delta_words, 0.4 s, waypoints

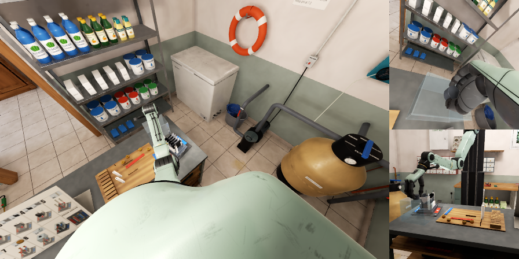R -308 765 622, 0 100 -1, -30 1 95, 32, tips 20 29 148, 31 79 150, 8 79 150, -13 52 68. Base. Camera 940, 0 82 58, 100 0 0

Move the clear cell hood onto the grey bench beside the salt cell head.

R down 12 near 1 tipaway 0 close 14t500505499i500497499m500498499r500500500 B500500500
